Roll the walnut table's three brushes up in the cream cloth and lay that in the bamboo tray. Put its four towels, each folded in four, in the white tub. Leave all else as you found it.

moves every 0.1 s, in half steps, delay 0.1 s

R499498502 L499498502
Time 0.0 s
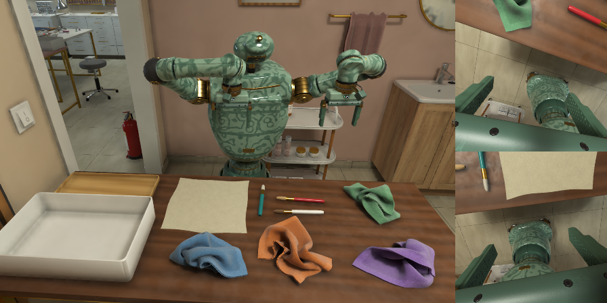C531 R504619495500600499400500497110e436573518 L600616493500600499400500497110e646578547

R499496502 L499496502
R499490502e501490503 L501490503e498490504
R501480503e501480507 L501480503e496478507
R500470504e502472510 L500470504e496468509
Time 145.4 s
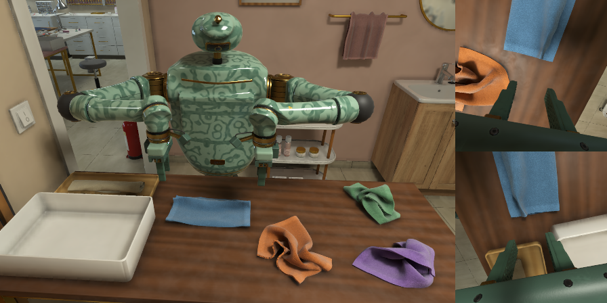C531 R450635443500600500495500400044e381586466 L526635436500600500506500600044e596583455

hold
R499500502
hold
R504512502500500500493 L494512504500500500493
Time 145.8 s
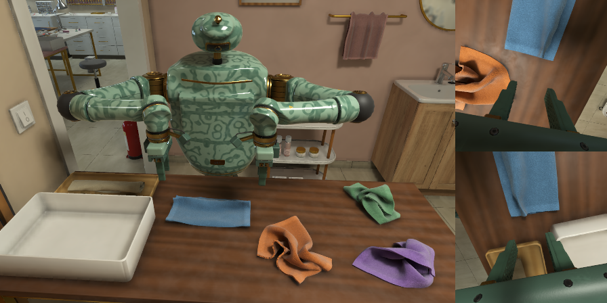C531 R450635443500600500494500400044e381586465 L526635436500600500506500600044e596582455

R512534504 L483534507e486526488
R515550505500500500493 L477550511500500500493e483540485
R518554504 L474554512
R518554504500500500493 L471554513500500500493
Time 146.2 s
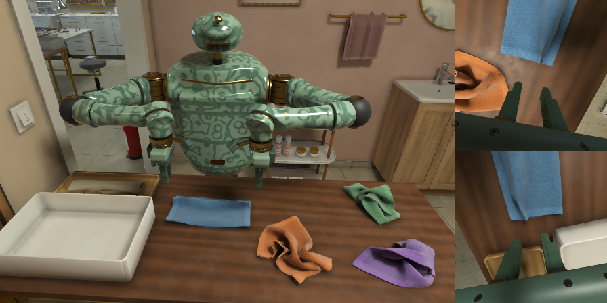C531 R452643443500600500494500400030e383592464 L522643437500600500506500600029e593589452

R519554507 L472554511
R517554506498500499493 L474554512500500500493
R518554504 L474554512
R515550505500500500493 L479550510499500502494
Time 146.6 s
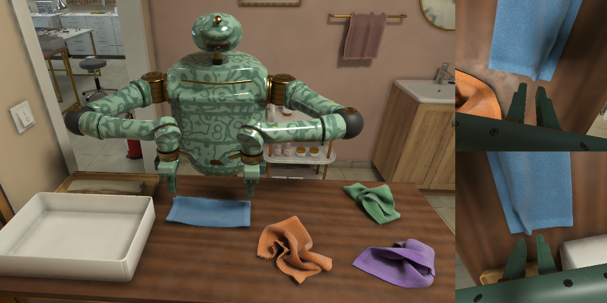C531 R456655444500600500494500400016e386600462 L516655440501600501506499600015e587597449

R507544504 L491544505
R501534503 L499536502
R501524503 L501526503
R500518504500500500504 L500518504498500499503
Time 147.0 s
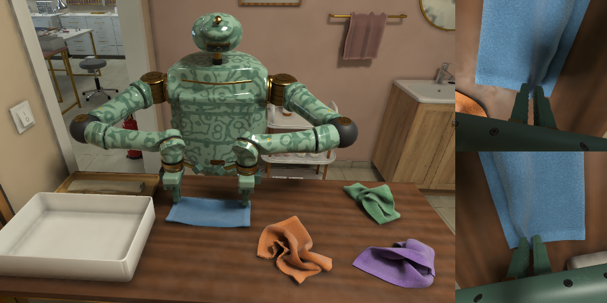C531 R457664445500600500494500400008e387605462 L514664440500600500506500600009e586602449

R501516507 L501516507
R500514509500500500509 L501512507500500500509
R500510509 L500510509
R501506512498500499510 L501506512500500500510
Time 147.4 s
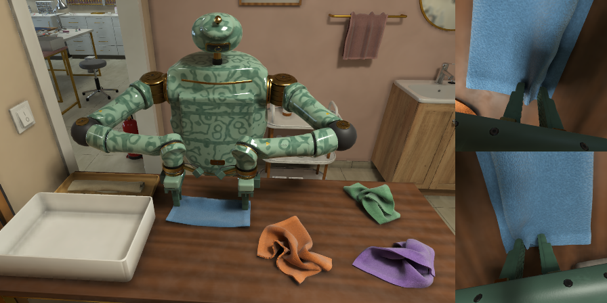C531 R457667446500600500494500400021e387607462 L514667441500600500506500600021e586604450

R500504513 L501502512
R500502513500500500510 L501500512500500500510
R500502513 L501500512
R501502512 L502500510
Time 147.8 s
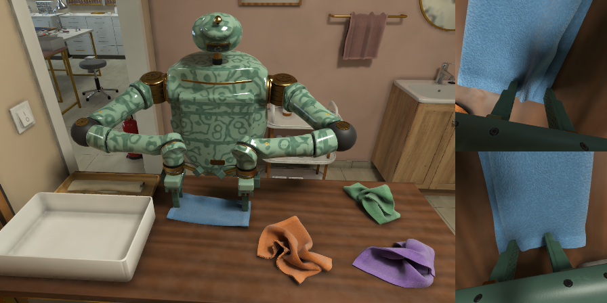C531 R457667448500600500494500400040e387607463 L515668443500600500506500600041e586604450

hold
hold
hold
R499482502 L499480502
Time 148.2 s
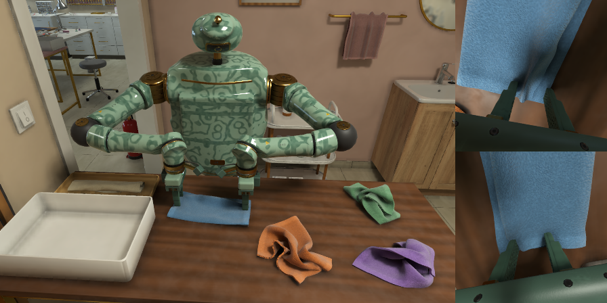C531 R457667449500600500494500400040e386607463 L515668445500600500506500600041e587604450

R498460499500500500510e496478498 L501458498500500500509
R490438488e491464500 L509436482
R480424477500500500509 L519424467500500500518
R477418469 L521418457
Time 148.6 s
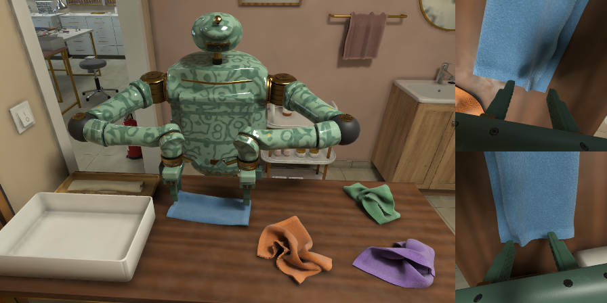C531 R455656447500600500494500400059e385600463 L517655441500600500506500600060e589596450

R478424471 L521424457
R486452484 L512452475
R496482496 L504482491
L500498500
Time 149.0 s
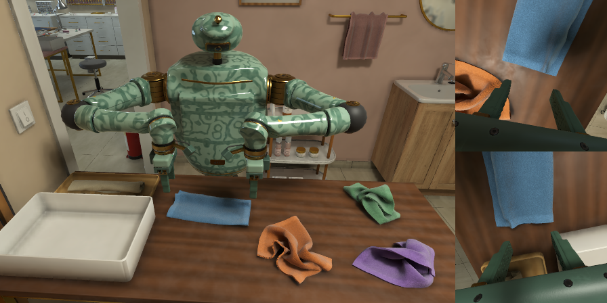C531 R452645443500600500494500400059e383592464 L520645435500600500506500600060e591589451

hold
hold
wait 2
L502502501
hold
